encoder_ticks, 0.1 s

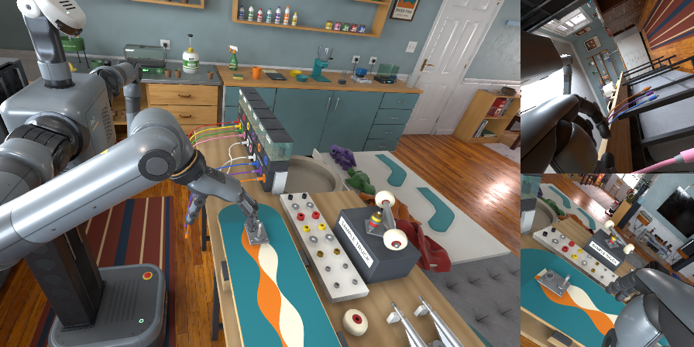R joints -22 85 49 107 -91 82 -173, 444 -420 1175, 0 0 -100, 100 0 0, 96, tips 17 -13 122, 29 106 123, 6 107 125, -18 107 121. L joints 32 89 -121 104 38 83 -80, 295 311 828, 89 -44 -15, 39 88 -28, 8, tips 17 -29 108, 25 -63 109, 6 -44 75, -13 -40 67. Torso joints 665. Base. Camera 393 -826 1570, 24 79 -56, 97 -21 12
1797,3012,2611,3260,1017,2979,85,96,17,-13,122,29,106,123,6,107,125,-18,107,121,2408,3059,670,3235,2481,2991,1134,8,17,-29,108,25,-63,109,6,-44,75,-13,-40,67,665,0,0,2048

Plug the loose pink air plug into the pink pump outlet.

1797,3012,2611,3260,1017,2979,84,96,17,-13,122,29,106,124,6,107,125,-18,107,121,2352,2998,686,3226,2595,3009,1120,8,17,-29,108,25,-63,109,6,-44,75,-13,-40,66,665,0,0,2048
